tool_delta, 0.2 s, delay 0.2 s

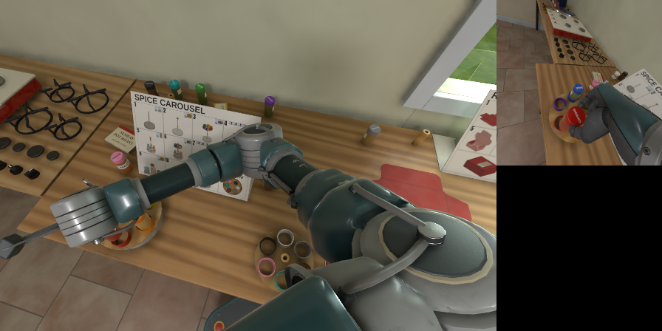R -354 523 177, -18 98 -12, -58 -1 81, 23, tips 14 20 124, 15 71 125, 7 45 63, -11 43 56, -22 42 51. Base. Head -29 57. Camera 743, 0 84 54, 100 0 0

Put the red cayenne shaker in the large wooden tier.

R500514544500500501485t503520496i503480495m500499500r500500500l500500500 B500500500
